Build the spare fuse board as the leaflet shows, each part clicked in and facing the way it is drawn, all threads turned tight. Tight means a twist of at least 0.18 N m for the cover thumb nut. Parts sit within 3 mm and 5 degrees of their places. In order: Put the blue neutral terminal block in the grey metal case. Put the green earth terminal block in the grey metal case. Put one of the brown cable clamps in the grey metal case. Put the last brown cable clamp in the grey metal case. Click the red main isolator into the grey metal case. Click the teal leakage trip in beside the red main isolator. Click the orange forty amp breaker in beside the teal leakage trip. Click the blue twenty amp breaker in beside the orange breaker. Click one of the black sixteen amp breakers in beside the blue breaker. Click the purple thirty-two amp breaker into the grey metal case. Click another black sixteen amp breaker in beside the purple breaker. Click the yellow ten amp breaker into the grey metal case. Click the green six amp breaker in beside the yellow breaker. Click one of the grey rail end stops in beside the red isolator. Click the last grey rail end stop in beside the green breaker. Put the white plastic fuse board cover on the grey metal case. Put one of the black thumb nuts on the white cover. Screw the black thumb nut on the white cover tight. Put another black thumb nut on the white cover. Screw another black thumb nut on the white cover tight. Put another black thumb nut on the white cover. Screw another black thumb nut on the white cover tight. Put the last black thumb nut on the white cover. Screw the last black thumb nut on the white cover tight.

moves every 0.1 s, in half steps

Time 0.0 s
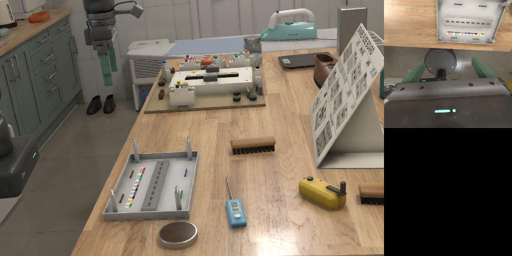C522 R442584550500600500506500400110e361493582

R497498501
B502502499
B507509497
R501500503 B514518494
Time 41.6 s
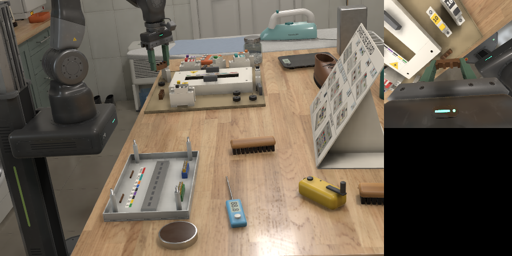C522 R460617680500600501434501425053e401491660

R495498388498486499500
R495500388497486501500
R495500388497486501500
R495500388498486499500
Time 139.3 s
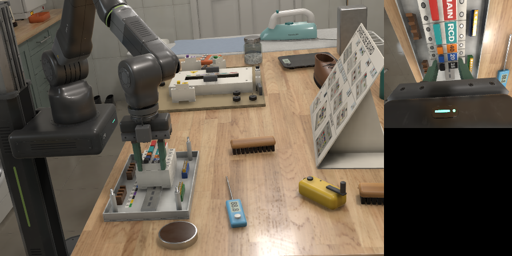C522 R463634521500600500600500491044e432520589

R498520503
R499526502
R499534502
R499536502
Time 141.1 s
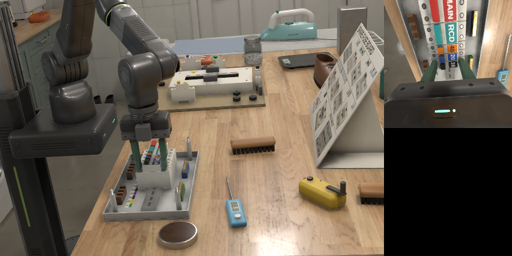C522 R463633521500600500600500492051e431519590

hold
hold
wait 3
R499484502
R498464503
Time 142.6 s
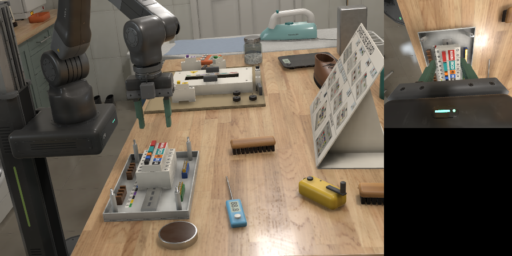C522 R465617549500600499600500492057e424503613

R509494610
R509496610
R509496610
R509498610
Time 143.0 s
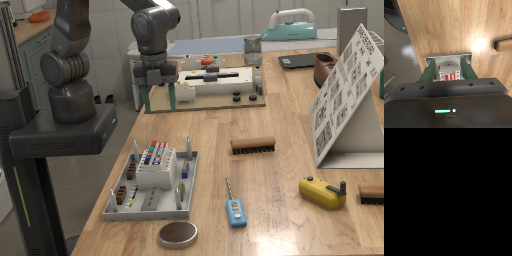C522 R468616573500600499600500491057e420497626

R509498610
R509498610
R511498611
R512500609
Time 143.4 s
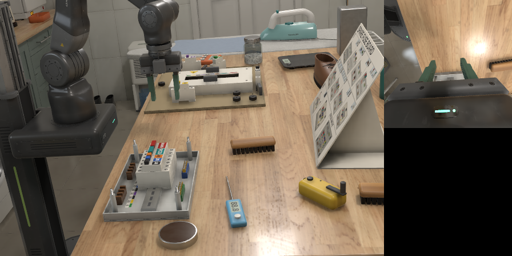C522 R470616596500600499600500492057e415494637

R510500608
R510500608
R510498608
R512498609
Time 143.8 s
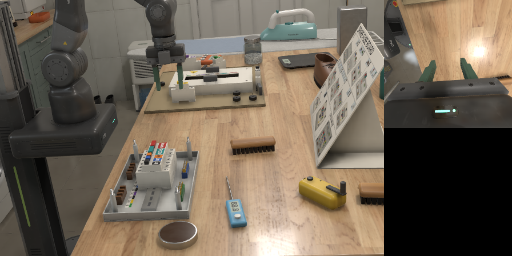C522 R472616619500600499600500492057e411492646

R512498609
R510500608
R512500609
R512500609
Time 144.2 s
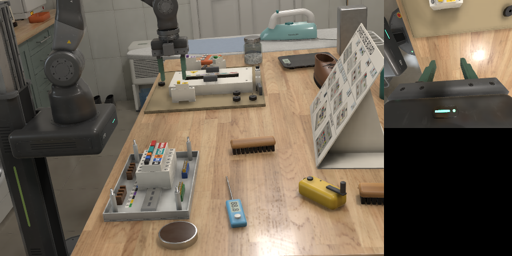C522 R474616643500600499600500491057e409492652

R512500609
R512498609
R512498609
R512500609
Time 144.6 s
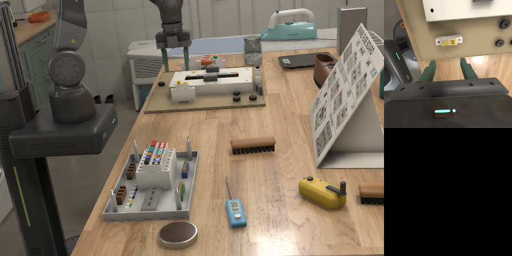C522 R476616666500600499600500492057e410492659

R515500608
R513500607
R512498609
R512498609
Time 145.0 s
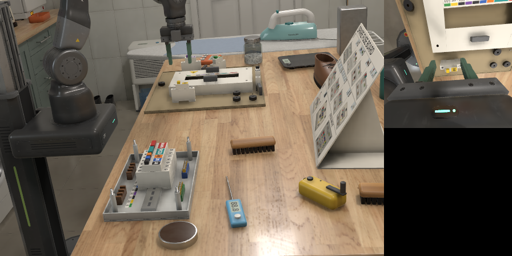C522 R478616690500600499600500491057e413494667

R513498610
R513500607
R513500607
R511502606
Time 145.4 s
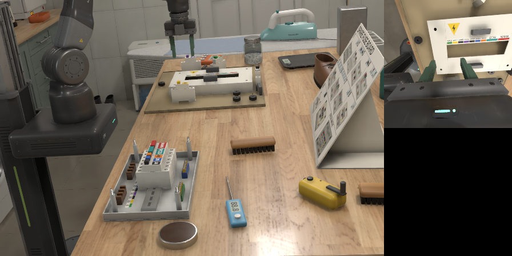C522 R480616713500600499600500491057e418498678

R510502608
R510504608
R511506606
R511510603
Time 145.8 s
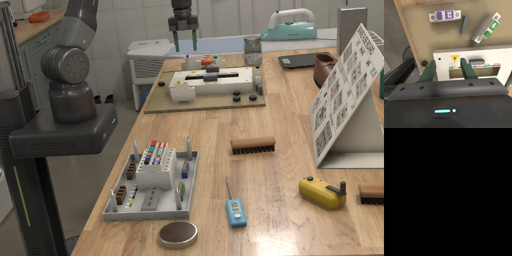C522 R483617737500600499600500491057e422505692

R508514600
R508520592
R506524565
R502524534
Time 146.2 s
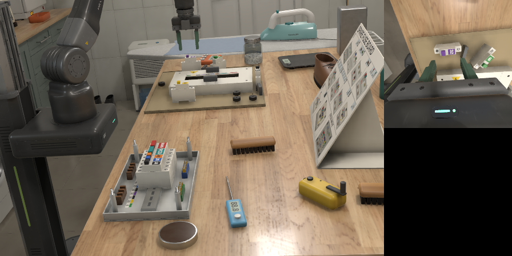C522 R484621756500600499600500492057e426513704

R500514512
hold
hold
hold
hold
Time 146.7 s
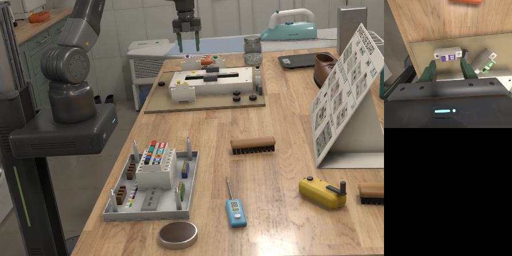C522 R485623758500600500600500492057e427514705

hold
R499498494
hold
hold
hold
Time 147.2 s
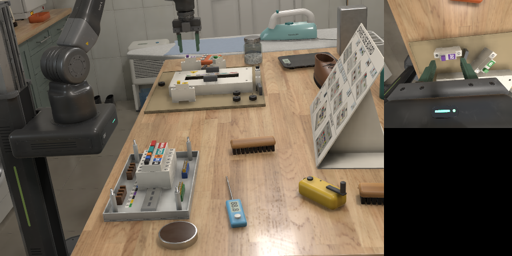C522 R485623758500600500600500492057e427514705

R498508499502498501500
R498522499
R500534500
R500540500
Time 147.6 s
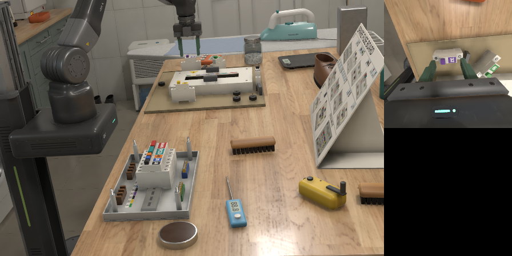C522 R485629758500600500600500492057e428516707

R498536499
R497526498
R497512498
hold
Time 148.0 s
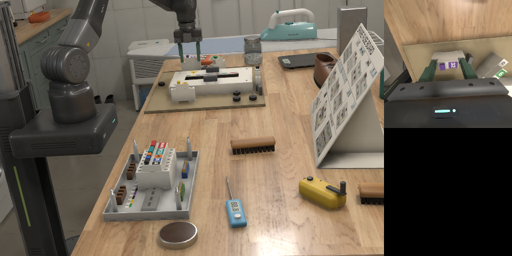C522 R485634758500600500600500492057e430518709

hold
R499498497500500500460
R499498497500500500460
R498498499500500500460
R498498499
R498498499500500500460
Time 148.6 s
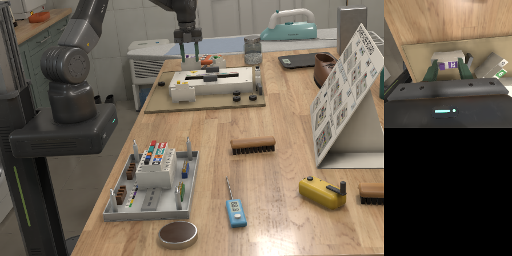C522 R485634758500600500600500492044e430518709

R499498497500500500490
R499498497500500500490
R498498499501500498490
R498498499
R498498499500500500500
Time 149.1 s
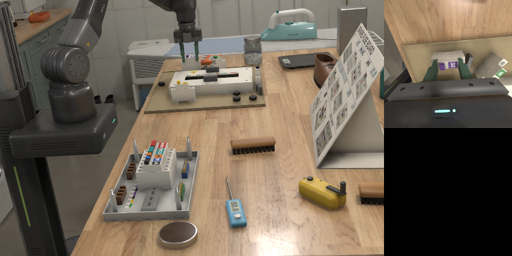C522 R485634758500600500600500493044e429518709

hold
hold
hold
R499482497
R499462497
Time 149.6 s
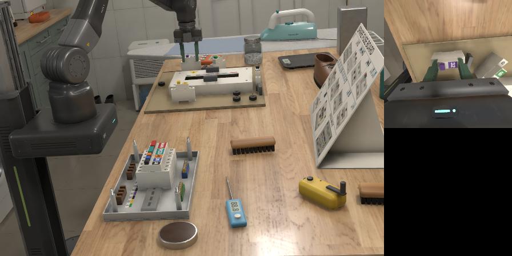C522 R485633758500600500600500492044e429518709

R498432499
R498410499
R498412496
R497428489
